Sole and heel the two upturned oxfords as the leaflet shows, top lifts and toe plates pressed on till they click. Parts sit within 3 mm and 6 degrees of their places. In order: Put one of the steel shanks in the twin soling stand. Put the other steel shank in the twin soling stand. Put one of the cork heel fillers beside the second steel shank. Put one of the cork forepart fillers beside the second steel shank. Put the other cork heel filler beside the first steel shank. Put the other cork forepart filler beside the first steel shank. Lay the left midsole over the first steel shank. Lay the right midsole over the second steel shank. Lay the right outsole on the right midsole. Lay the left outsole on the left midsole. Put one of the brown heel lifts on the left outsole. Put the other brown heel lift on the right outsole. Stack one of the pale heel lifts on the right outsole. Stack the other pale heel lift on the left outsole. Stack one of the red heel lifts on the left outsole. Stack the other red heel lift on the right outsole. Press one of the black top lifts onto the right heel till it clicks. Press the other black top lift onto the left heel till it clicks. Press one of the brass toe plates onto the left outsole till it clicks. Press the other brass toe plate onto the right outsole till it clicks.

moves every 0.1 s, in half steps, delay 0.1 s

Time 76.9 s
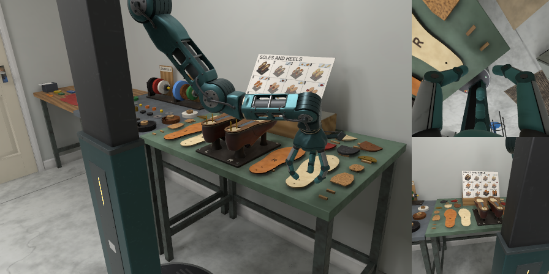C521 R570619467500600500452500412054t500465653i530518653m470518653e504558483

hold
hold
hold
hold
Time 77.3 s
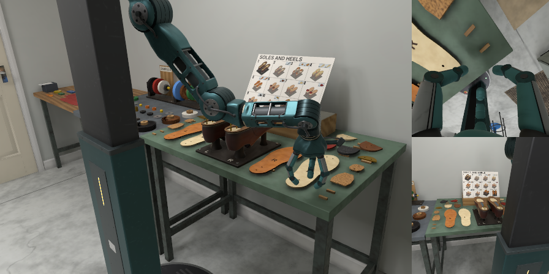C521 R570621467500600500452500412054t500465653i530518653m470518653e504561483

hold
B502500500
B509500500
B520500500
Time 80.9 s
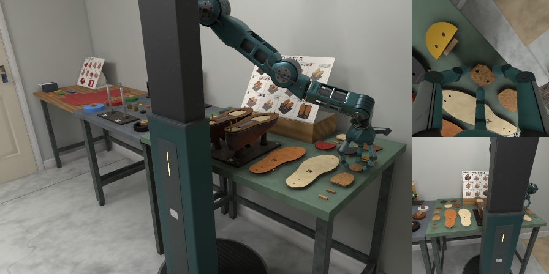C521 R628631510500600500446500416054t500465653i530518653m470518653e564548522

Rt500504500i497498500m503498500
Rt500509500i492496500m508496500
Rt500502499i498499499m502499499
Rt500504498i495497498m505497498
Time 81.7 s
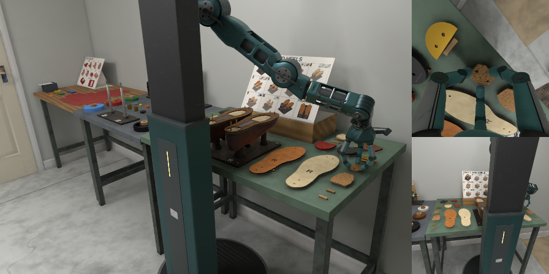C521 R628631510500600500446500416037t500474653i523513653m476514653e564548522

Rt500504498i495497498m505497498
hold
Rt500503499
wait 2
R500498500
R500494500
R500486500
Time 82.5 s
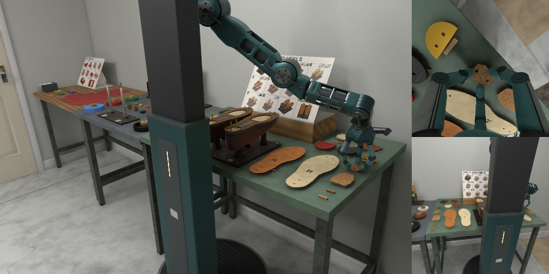C521 R628631510500600500446500416035t500476652i523513652m477514652e564548522

R501478502
R505466516500496500500
R510460536500490500500
R517464566500484500500
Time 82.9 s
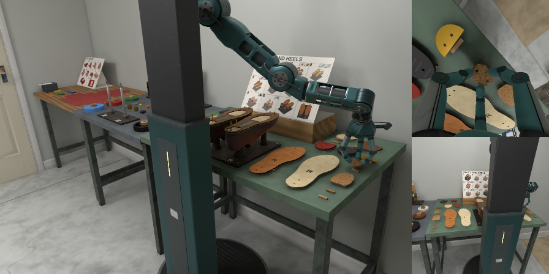C521 R629624513500600500449500414035t500476652i523513652m477514652e562552525

R522474591500480500500
R524486606500476500500
R519494608500476500500
R514498605500478500500
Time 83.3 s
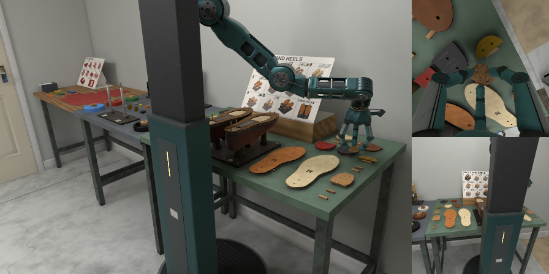C521 R633621531500600500462500408035t500476652i523513652m477514652e564553533

R507500592500480500500
R505500566502484501500
R502500540502490501500
R500500519
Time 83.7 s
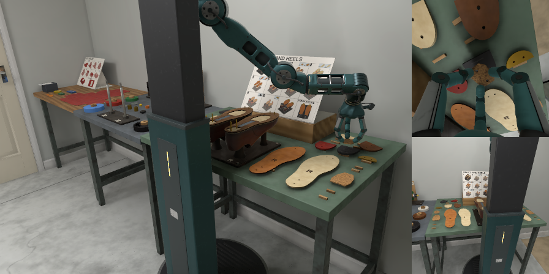C521 R635621548500600500474500403035t500476652i523513652m477514652e566553541

hold
hold
hold
R500500500 B498500500
B491500500
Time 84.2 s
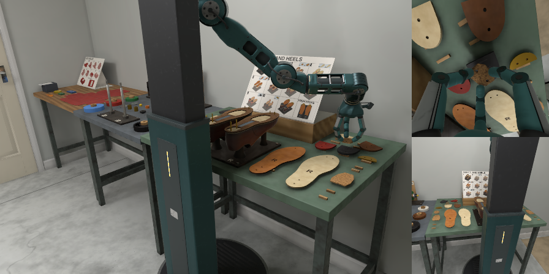C521 R635621550500600500475500403035t500476652i523513652m477514652e566553542

B481500500
B471500500
B461500500
B453500500
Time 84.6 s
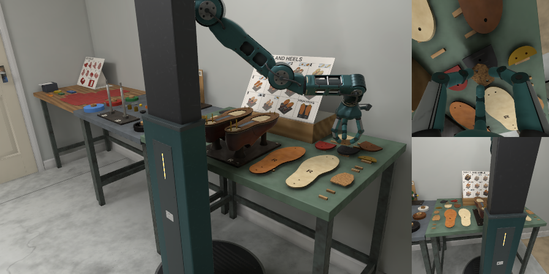C521 R629621544499600500475500403035t500476652i523513652m477514652e558553535

B446500500
B440500500
B435500500
B432500500
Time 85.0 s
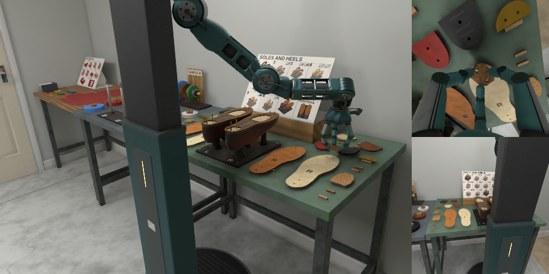C521 R611621528500600500475500403035t500476652i523513652m477514652e539553518

B430500500
B430500500
B431500500
B434500499
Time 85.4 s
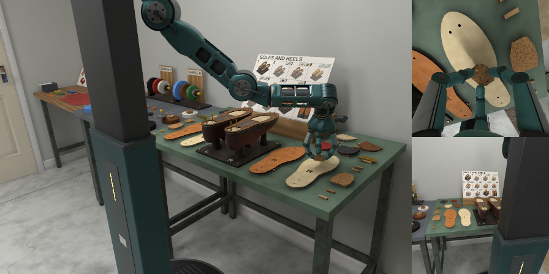C521 R591621510500600500475500403035t500476652i523513652m477514652e523553503

B438500499
B444500500
B450500500
B458500500
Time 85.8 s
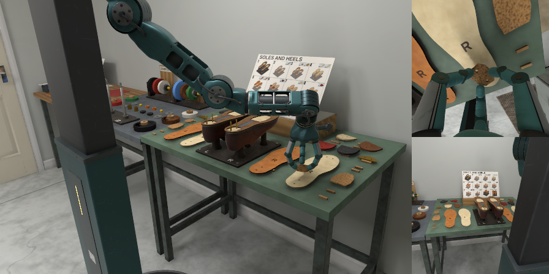C521 R572621492500600500475500403035t500476652i523513652m477514652e503553485

B468500500
B478500500
B487500500
hold
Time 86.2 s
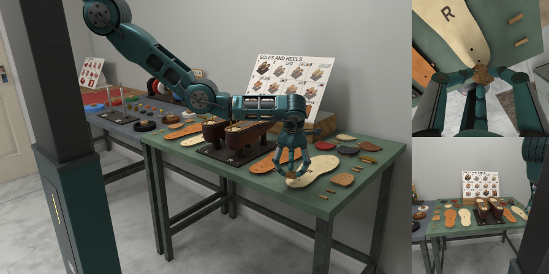C521 R560620482500600501475501403035t500476652i523513652m477514652e491553475

hold
hold
hold
hold
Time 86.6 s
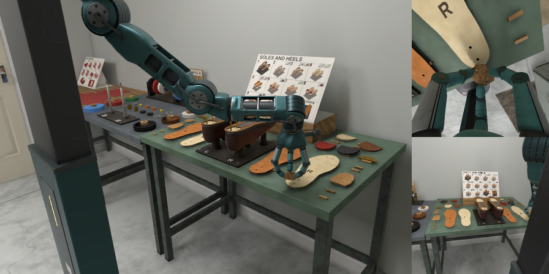C521 R560621482500600500475500403035t500476652i523513652m477514652e492553475

hold
R496492507
R492484520500502500500
R484470539500504500500
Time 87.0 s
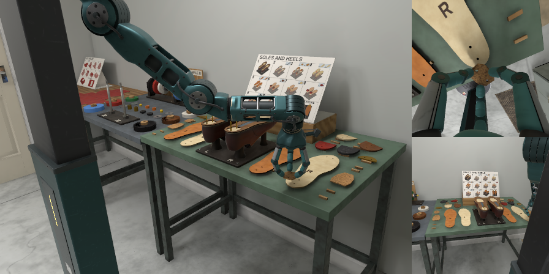C521 R560620483500600500475500403035t500476652i523513652m477514652e490554476

R473458554500506500500
R464446564500508500500
R457440571500510500500
R454440574500510500500
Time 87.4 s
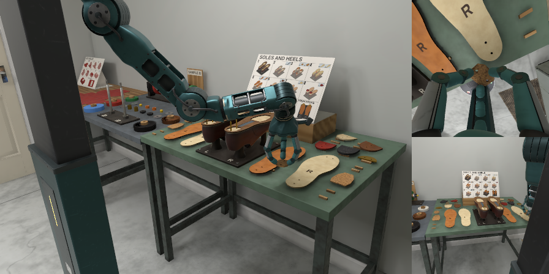C521 R554610495500600500470500405035t500476652i523513652m477514652e482562482

R450442573499510502500
R447442571499510502500
R445444569500510500500
R439446569500512500500
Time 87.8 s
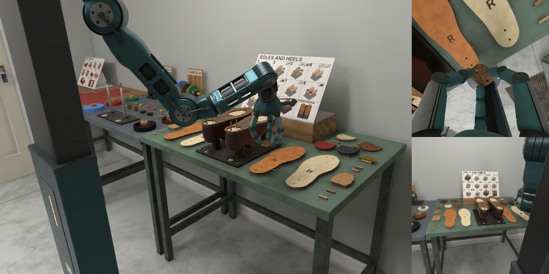C521 R543598510500600500463500407035t500476652i523513652m477514652e475566489

R434450565500512500500
R429458566499512502500
R426468563499512502500
R426482557500512500500
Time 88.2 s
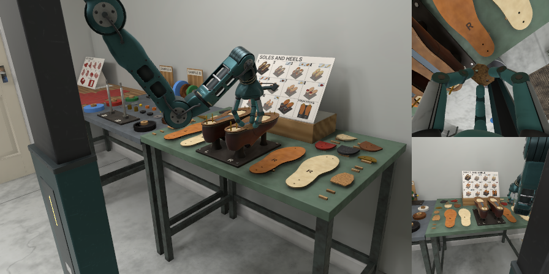C521 R529588524500600499455500411035t500476652i523513652m477514652e468570496

R433494546500510500500
R448500532499508502500
R467500519
R487500509500502500500
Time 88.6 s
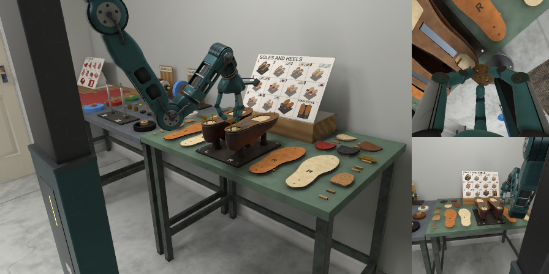C521 R517586533501600499449500414035t500476652i523513652m477514652e462572498

hold
R500500500
hold
R499500502
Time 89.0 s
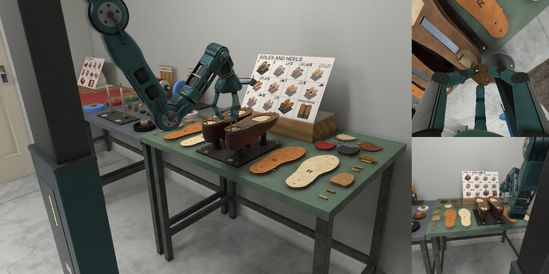C521 R515586534501600499448500414035t500476652i523513652m477514652e461572499

R505500510
R513500521
R520502536499498502500
R524506545
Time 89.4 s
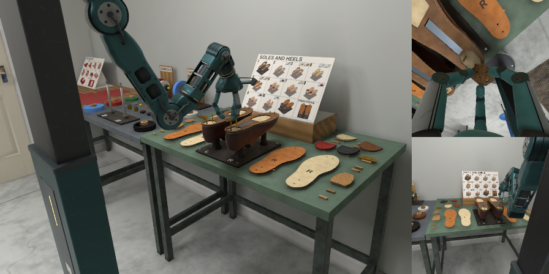C521 R517586538500600499449499414035t500476652i523513652m477514652e463571501

R518512537
R509514519
R503508505
hold
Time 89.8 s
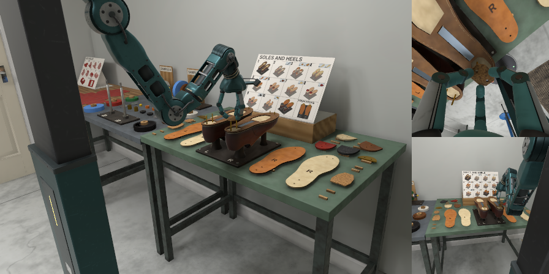C521 R520589543500600499449499414035t500476652i523513652m477514652e465570503

hold
R500506500502498501500
R500510500502496501500
R500512500
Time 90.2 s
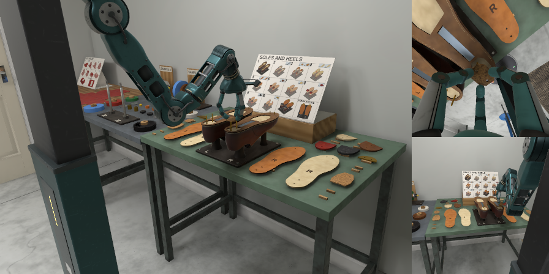C521 R520589543499600500450499413035t500476652i523513652m477514652e464570503

R500510500
R500506500
hold
hold
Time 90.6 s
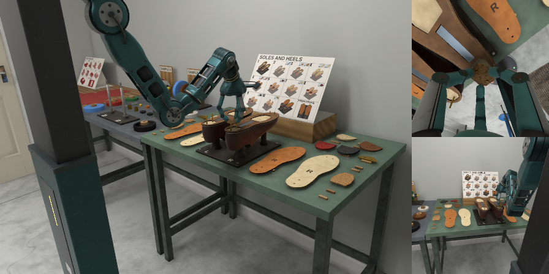C521 R520591543500600500451500413035t500476652i523513652m477514652e464571502

R500508500
R500518500498502499500
R500528500
R500532500
R500526500
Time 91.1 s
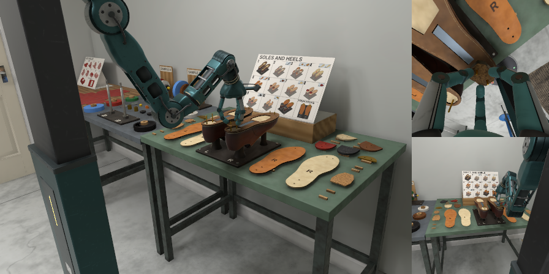C521 R520595543500600499450499413035t500476652i523513652m477514652e461572501

R500518500
R500510500
hold
hold
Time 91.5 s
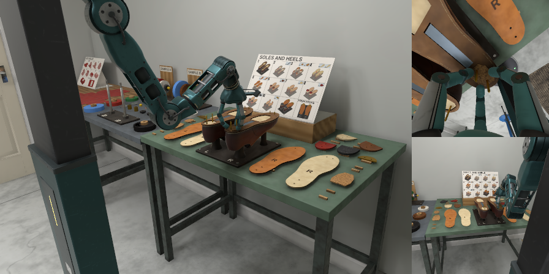C521 R520599543500600499450499413035t500476652i523513652m477514652e460572501

Ri496498498
Rt500498500i498499499m502499499
Rt500493501i503502500m497502500
Rt500489501i507504500m493504500
Rt500490500m493504500
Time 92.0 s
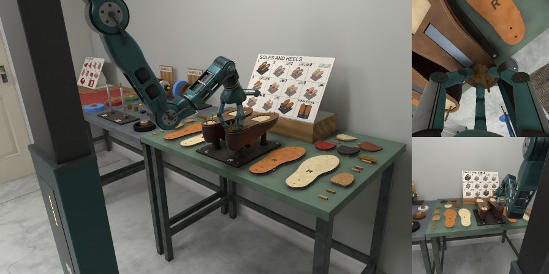C521 R520599543500600499450499413042t500471652i525515652m474515652e460572501

Rt500492500
hold
Rt500499500
hold
Rt500501500
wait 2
R501488496499498498500t500494500i506503500m495503500
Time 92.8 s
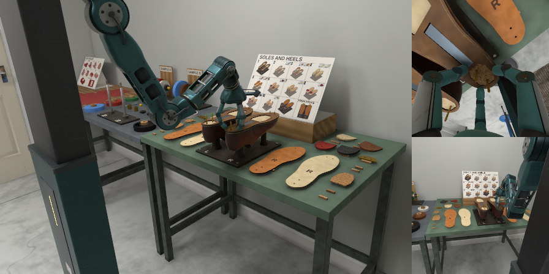C521 R520599543500600499450499413054t500464652i530517652m469518652e460572501

R507474490498494493500t500490500i508504500m493504500
R527468473490482478500t500492500
R548470452481468461500
R564472436470456447500m498501500
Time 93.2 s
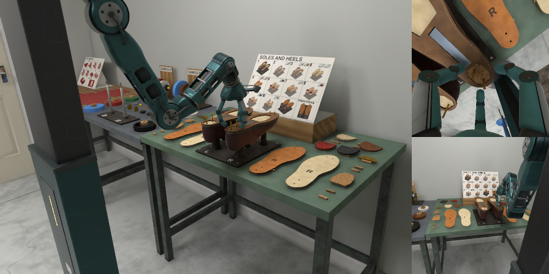C521 R524594539511599494458500409069t500456652i537521652m463521652e461572500

R572472428464450441500
R574466429458448439500
R572460436452448439500
R569454446447448440500
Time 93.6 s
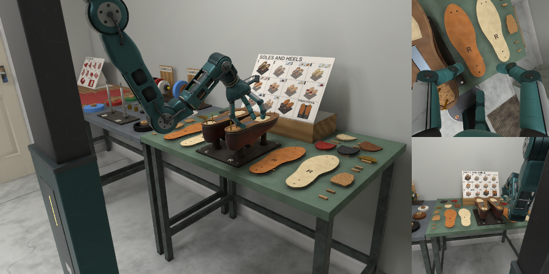C521 R540586524555581481490484402071t500456652i538522652m462522652e456575495

R562450454444448443500
R555448463441448446500
R549448471438450450500
R544452480435450453500
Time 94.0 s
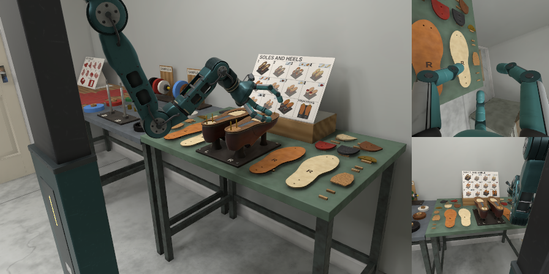C521 R553576515585549482509451414071t500456652i538522652m462522652e453576493

R538456491432450456500
R534468498428452461500
R528478504427452465500
R525490508426452469500
